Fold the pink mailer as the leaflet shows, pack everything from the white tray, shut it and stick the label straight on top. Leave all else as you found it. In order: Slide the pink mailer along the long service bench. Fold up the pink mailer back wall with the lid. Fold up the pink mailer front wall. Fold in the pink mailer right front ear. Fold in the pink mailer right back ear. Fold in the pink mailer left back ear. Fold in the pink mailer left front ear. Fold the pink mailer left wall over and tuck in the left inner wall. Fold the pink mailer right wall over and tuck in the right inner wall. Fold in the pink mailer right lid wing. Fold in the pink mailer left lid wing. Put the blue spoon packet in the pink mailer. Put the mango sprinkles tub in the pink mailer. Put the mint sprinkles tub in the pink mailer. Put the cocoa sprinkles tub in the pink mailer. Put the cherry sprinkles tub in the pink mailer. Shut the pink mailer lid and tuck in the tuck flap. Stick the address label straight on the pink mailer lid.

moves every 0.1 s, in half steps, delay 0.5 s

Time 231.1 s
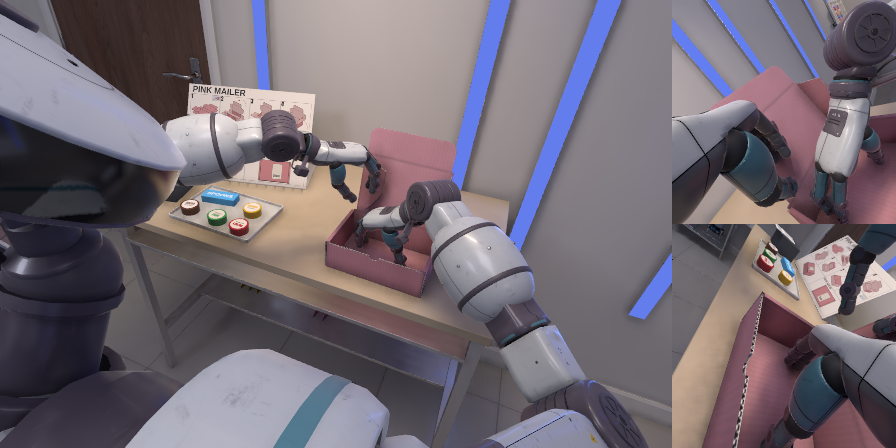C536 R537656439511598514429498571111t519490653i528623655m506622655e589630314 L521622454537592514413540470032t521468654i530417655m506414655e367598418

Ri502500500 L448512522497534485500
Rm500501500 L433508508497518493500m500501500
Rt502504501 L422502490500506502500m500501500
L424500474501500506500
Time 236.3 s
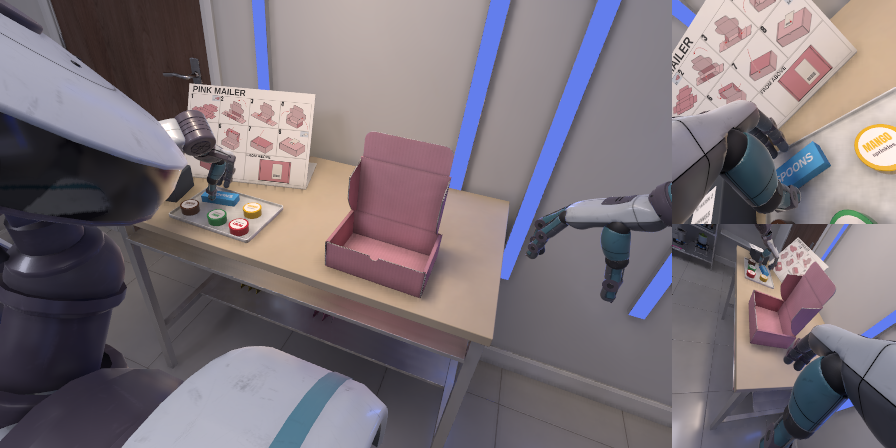C536 R609609375500600500443500582110t521492653i530623654m506623655e614596253 L422651500479598505478500402055t521480654i530405655m506404655e334598402

Lt500496500i500504500m500504500
Lt500495500i500506500m500505500
Lt500495500i500506500m500505500
Lt500495500i500506500m500505500
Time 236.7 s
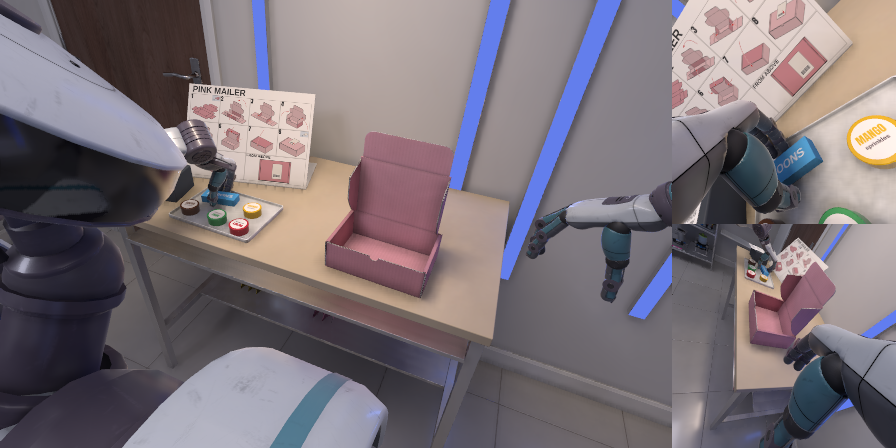C536 R609609375500600500443500582110t521492653i530623654m506623655e614596253 L422655500480598505478500402055t521480654i530405655m506404655e334599402

Lt500495500i500506500m500505500
Lt500495500i500506500m500505500
Lt500499500i500501500m500505500
Lt500498499i500502499m500501499
Lt500493498i499505498m500501499
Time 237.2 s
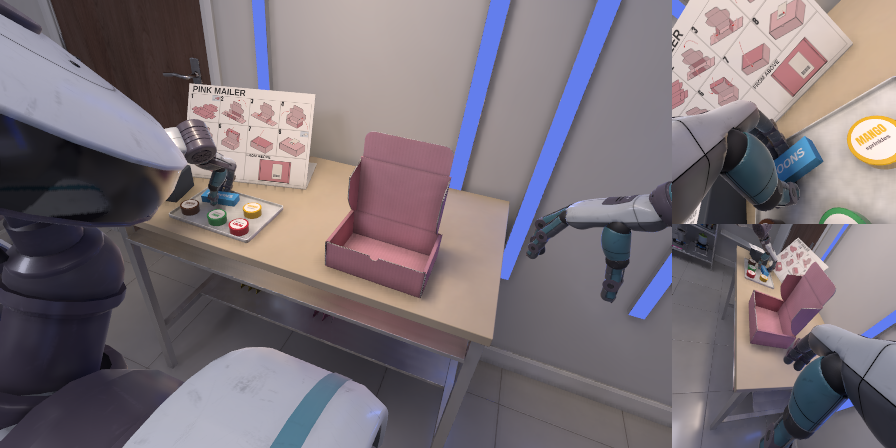C536 R609609375500600500443500582110t521492653i530623654m506623655e614596253 L422655500480598505478500402044t521475654i530411655m506410655e334599402

Lt501488498i499508499m500502499
Lt501486497i500509498m500503499
Lt501487498m500504499
Li500509498
hold
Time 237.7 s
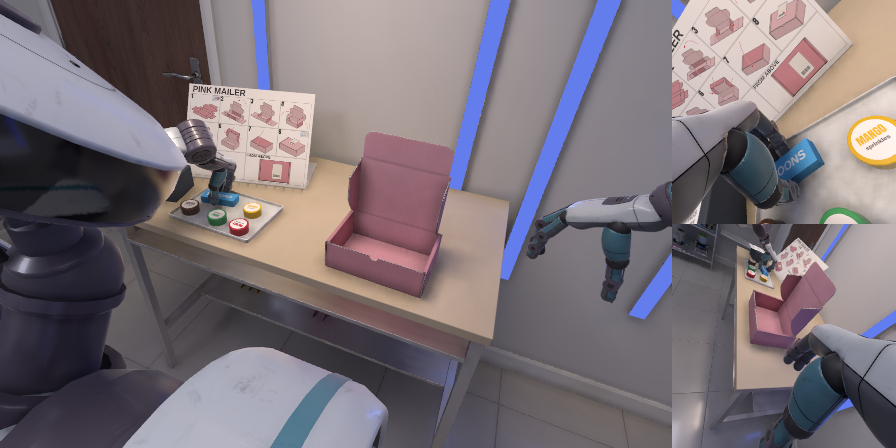C536 R609609375500600500443500582110t521492653i530623654m506623655e614596253 L422655500480598505478500402038t521473654i530415655m506415655e334599402

hold
hold
hold
hold
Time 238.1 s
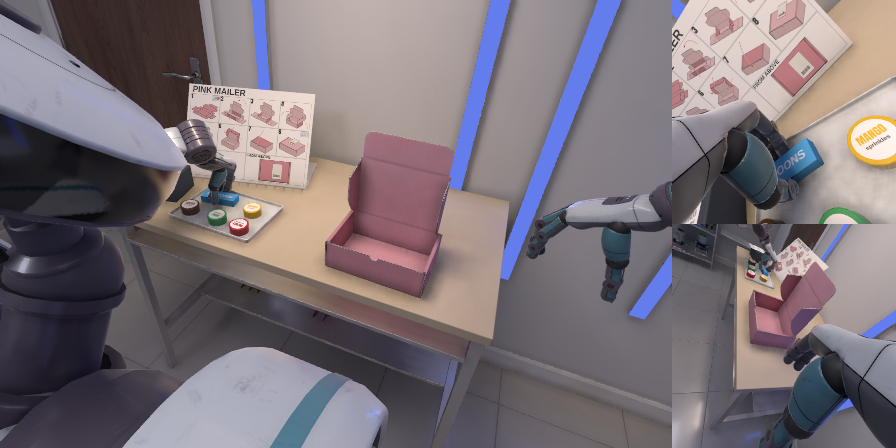C536 R609609375500600500443500582110t521492653i530623654m506623655e614596253 L422655500480598505478500402035t521471653i530416655m506414654e334599402

L500488500
L500464500
L499432496
L499406487500502500500
L514404472498514500500e488464500
L538424455498532500500e486468497
L561454441500546500500e489482496
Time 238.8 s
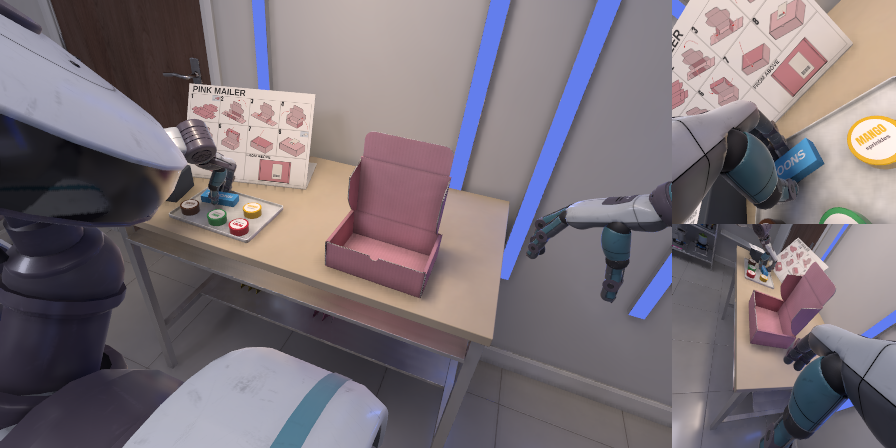C536 R609609375500600500443500582110t521492653i530623654m506623655e614596253 L422654500480598505478500402035t521471653i530416655m506414654e334599402

L574482438500552502500e495498497
L579496437498556502500e500502500
L581500437498558500500e504502503
L579500437498556498500e511504506
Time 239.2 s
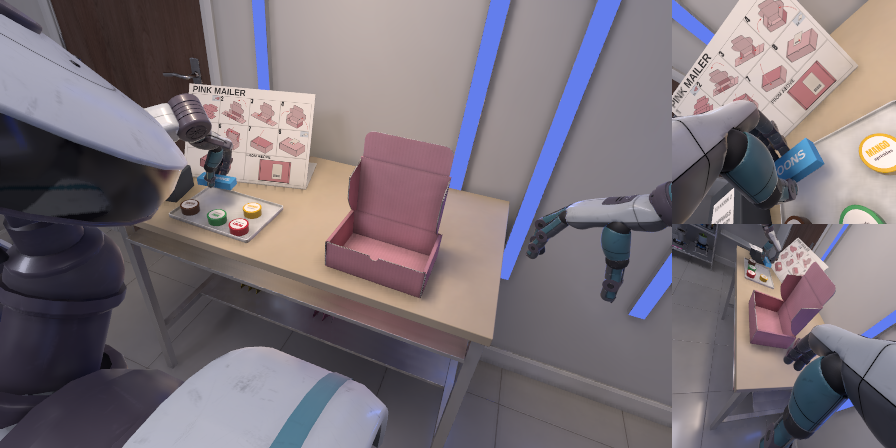C536 R609609375500600500443500582110t521492653i530623654m506623655e614596253 L423637497480598506474501403035t521471653i530416655m506414654e332594402

L579500437498556500500e514506509
L579500437498556500500e522506513
L580500439498556500500e525506516
L580500439498558500500
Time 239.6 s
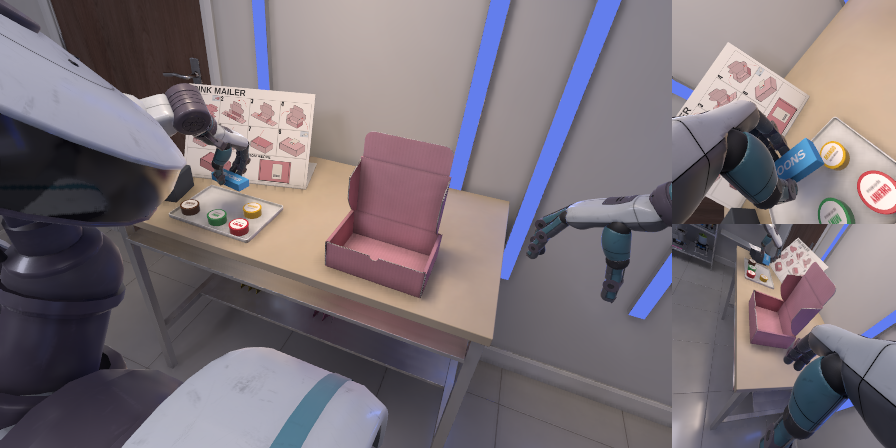C536 R609609375500600500443500582110t521492653i530623654m506623655e614596253 L437631484483598513441500420035t521471653i530416655m506414654e331592402

L581500437498558500500
L579500437498556500500
L579500437498556500500
L583500438498554500500e561512529
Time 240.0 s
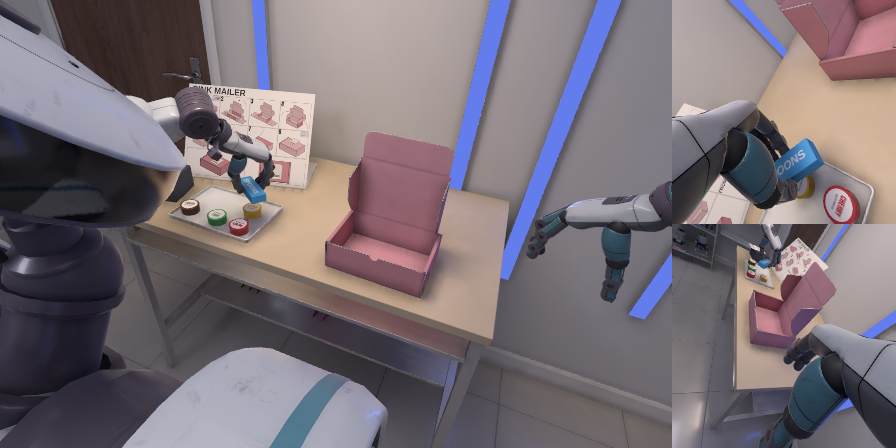C536 R609609375500600500443500582110t521492653i530623654m506623655e614596253 L454630471489598519413500450035t521471653i530416655m506414654e334593403

L590500439498550500500e571512531
L598502443498538500500e585510534
L605502448498522500500e590512531
L606502453498510500500e592506529
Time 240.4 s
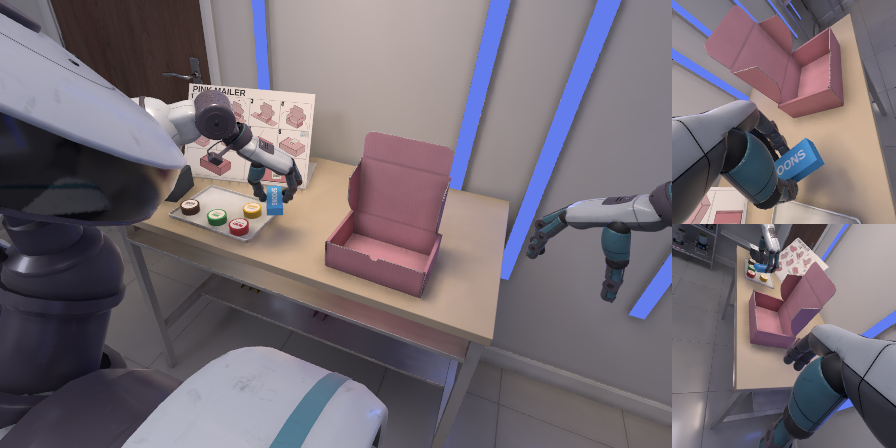C536 R609609375500600500443500582110t521492653i530623654m506623655e614596253 L471630458497598522400500490035t521471653i530416655m506414654e342595408

L607500455
L607502455
L609500457
L609502457e598502512
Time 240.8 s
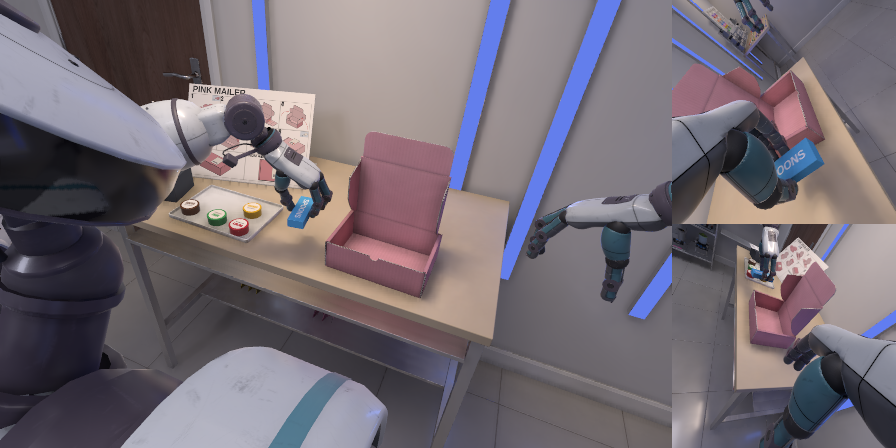C536 R609609375500600500443500582110t521492653i530623654m506623655e614596253 L490630445505598521403500525035t521471653i530416655m506414654e357597414

L607504457e598498508
L601520468e591506503
L588548488
L567576514
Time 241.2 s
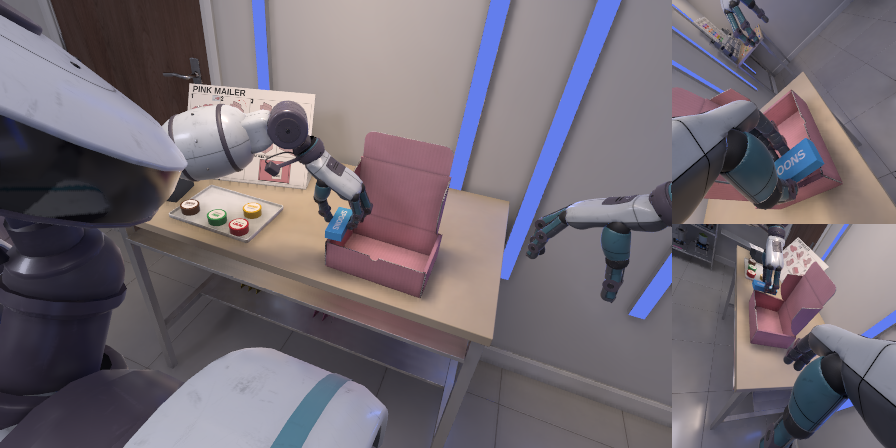C536 R609609375500600500443500582110t521492653i530623654m506623655e614596253 L513630435506598519405500530035t521471653i530416655m506414654e378599420

L542594535
L519588537
L504558519
L499532506e495512497
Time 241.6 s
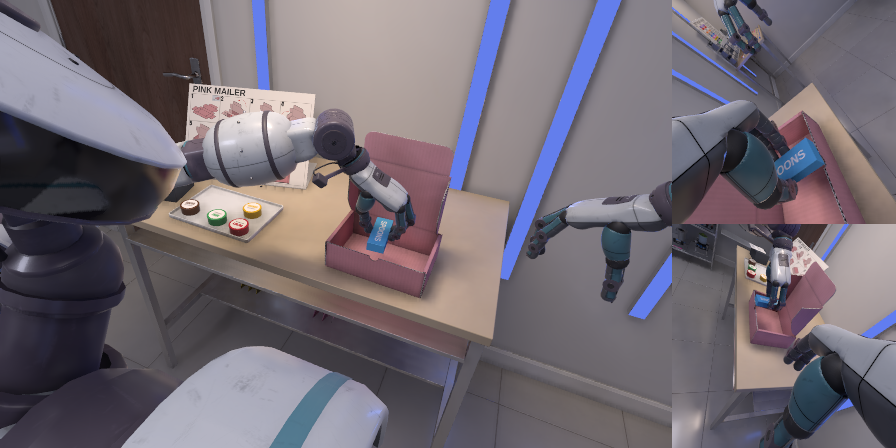C536 R609609375500600500443500582110t521492653i530623654m506623655e614596253 L536632427506598519404500530035t521471653i530416655m506414654e399599422

L498524500
L500520502
hold
hold
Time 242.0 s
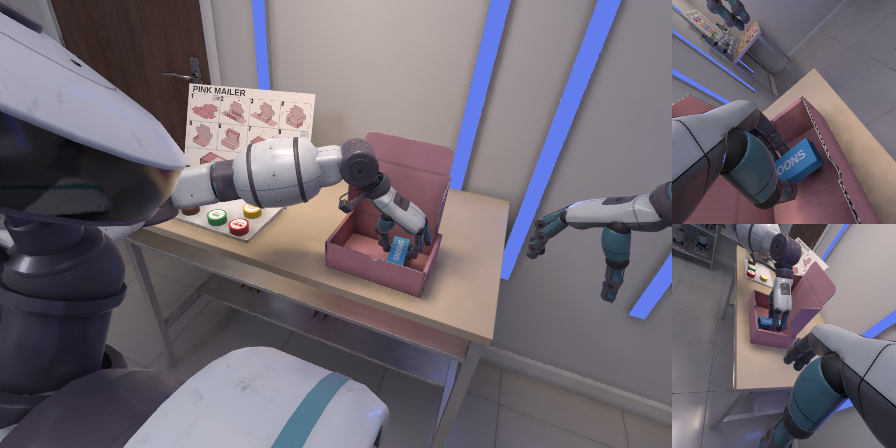C536 R609609375500600500443500582110t521492653i530623654m506623655e614596253 L547649431505598519405500530035t521471653i530416655m506414654e409608419

hold
Lt501491498i500506498m500502499
Lt500497500i500502500m500501500
Lt500501500i500499500m500499500
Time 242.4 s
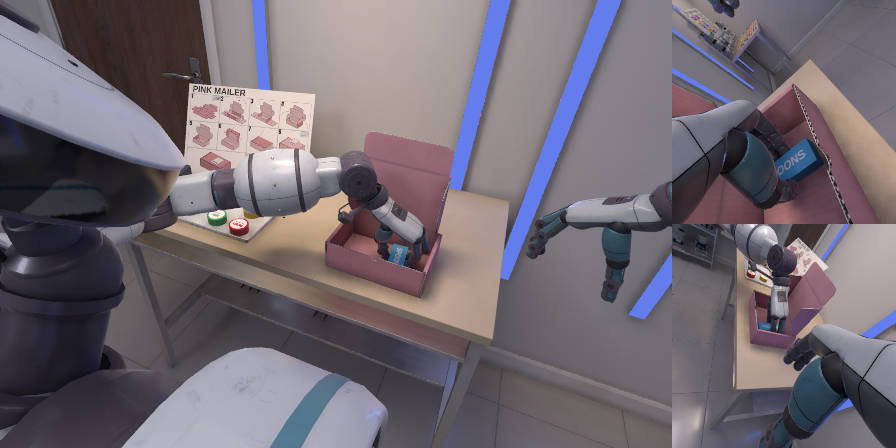C536 R609609375500600500443500582110t521492653i530623654m506623655e614596253 L547655432506598520404500529035t521471653i530416655m506415654e408610419

hold
Lt500501500i500499500m500499500
Li500499500m500499500
Lt500503500i500497500m500497500
Lt500506500i500492500m500493500
Lt500508500i500490500m500491500
Lt500508500i500490500m500490500
Lm500494500
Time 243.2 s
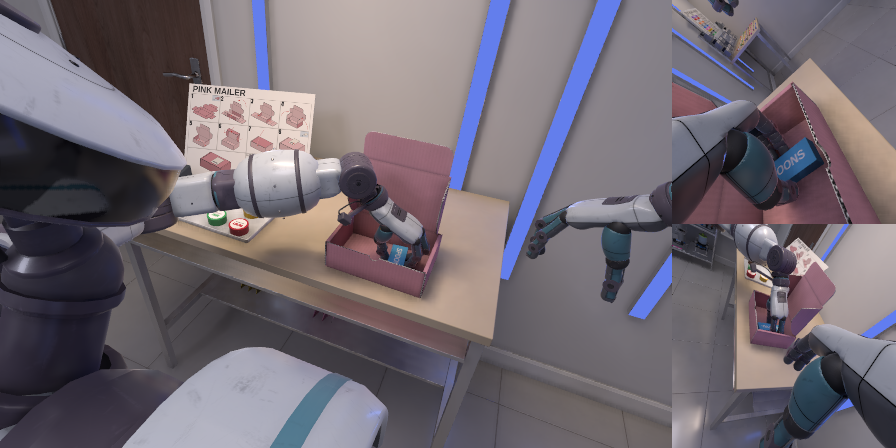C536 R609609375500600500443500582110t521492653i530623654m506623655e614596253 L547655432506598520404500529039t521473654i530414655m506413654e408610419

hold
hold
hold
Lm500499500
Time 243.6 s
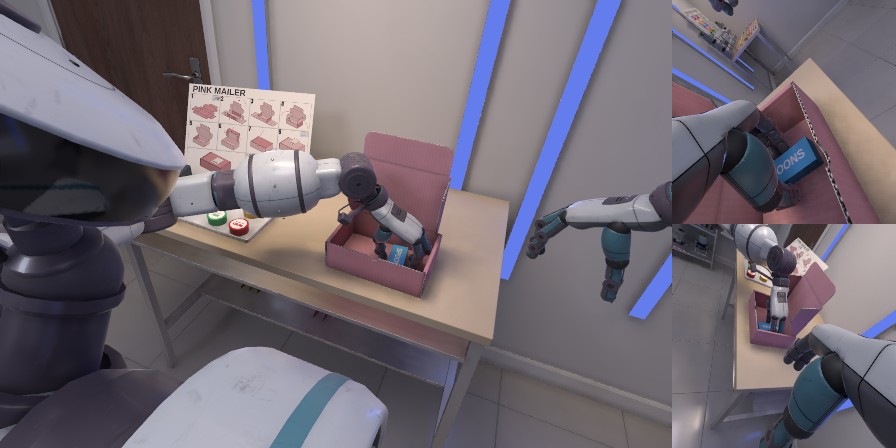C536 R609609375500600500443500582110t521492653i530623654m506623655e614596253 L547655432506598520404500529054t521479654i530405655m506405654e408610419

hold
L500496500
L500472500
L497442495
L488414477
L473404462m500501500e477456514
L444414474e450456514
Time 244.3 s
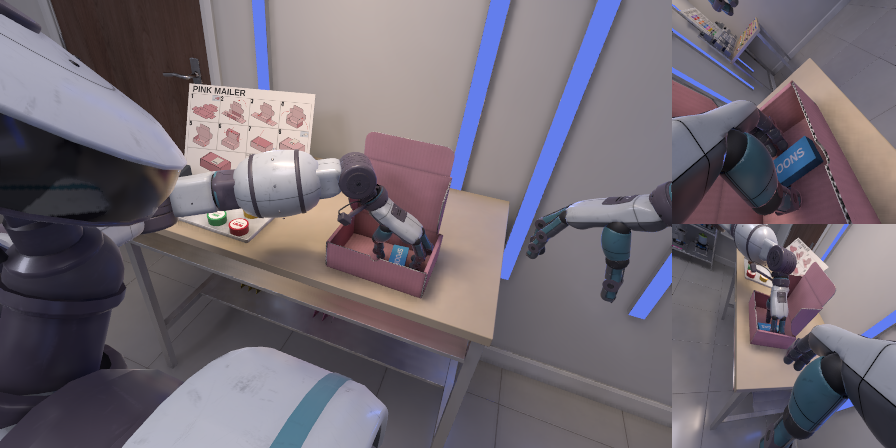C536 R609609375500600500443500582110t521492653i530623654m506623655e614596253 L547655432506598520404500529062t521483654i530401655m506400654e408610419

L415438497e423468508
L395468521e406486501
L390488538e399494493
L386500546e396498489
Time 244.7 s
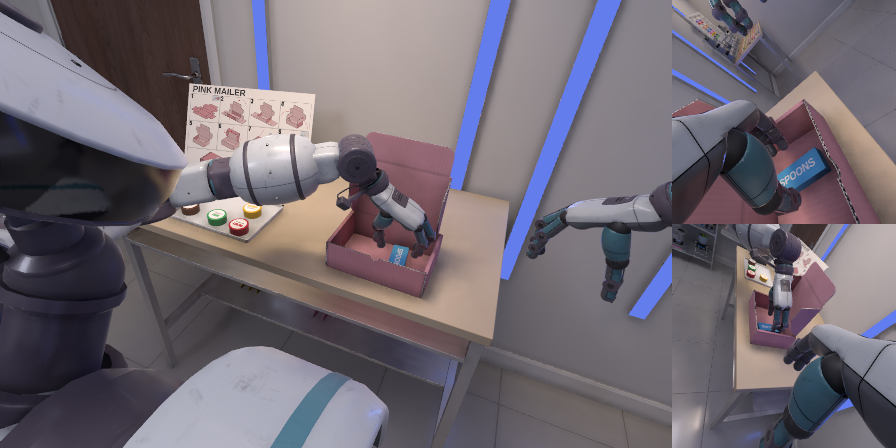C536 R609609375500600500443500582110t521492653i530623654m506623655e614596253 L545642429507598520404500530063t521483654i530401655m506400654e407606420

L386498548e397498483
L386500546e400496479
L386500548e405492476
R500500500 L387504550500498502500e410494473
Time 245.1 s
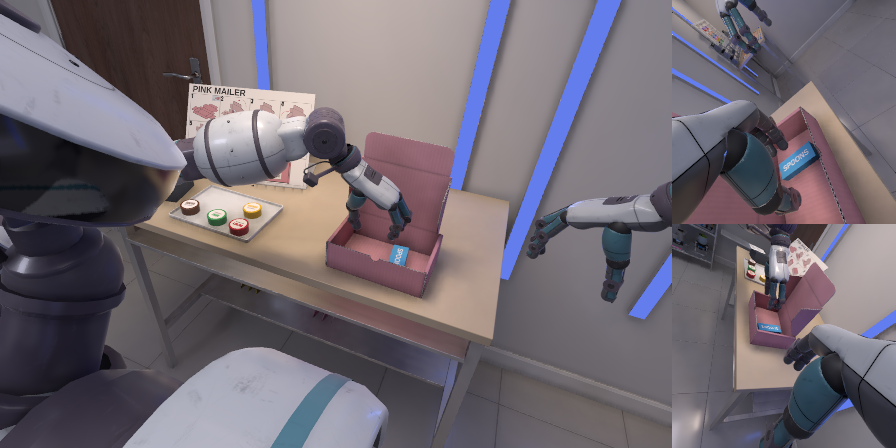C536 R609609375500600500443500582110t521492653i530623654m506623655e614596253 L527630430507598521404500530062t521483654i530401655m506401654e392599422

L392506557502496500500e416494470
L400512567502494500500e427494470
L407518575504490501500e436496472
L410520577506486501500e444494474
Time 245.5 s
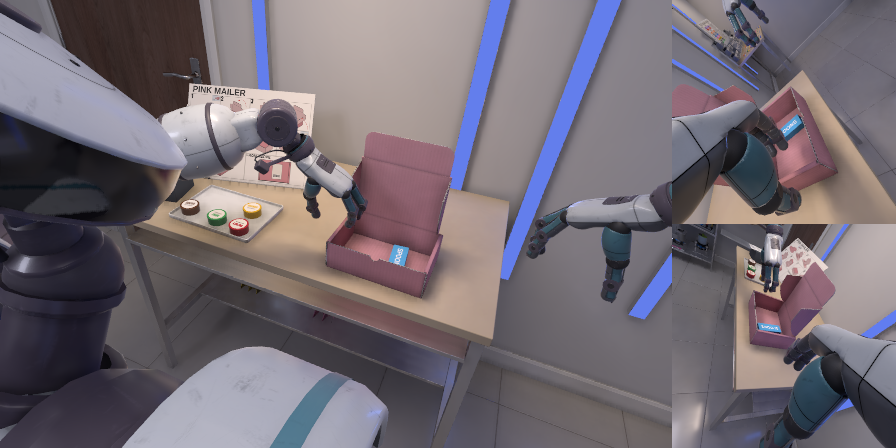C536 R609609375500600500443500582110t521492653i530623654m506623655e614596253 L503629439507598520404501530062t521483654i530401655m506401654e370598418

L412520580506486499500
L412518580506486499500
L412522580506486499500
L414518580508488500500e462494478
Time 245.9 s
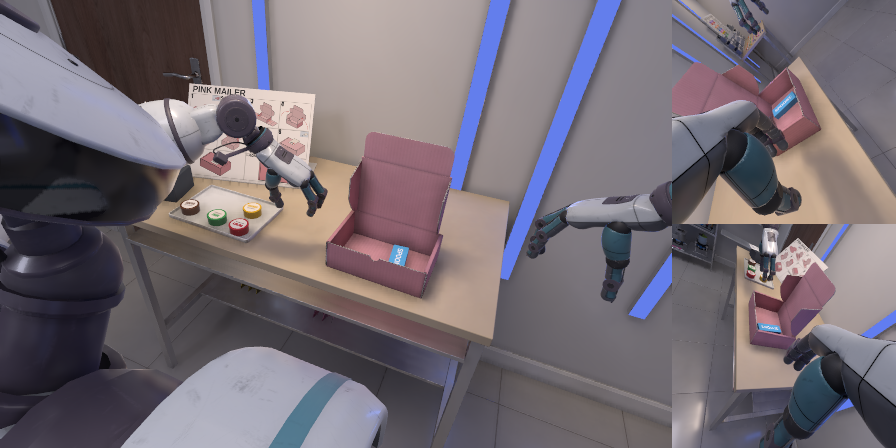C536 R609609375500600500443500582110t521492653i530623654m506623655e614596253 L480631452507597522404501526062t521483654i530401655m506401654e351597412

L419518575508488500500e467492481
L449510547
L483504515
hold
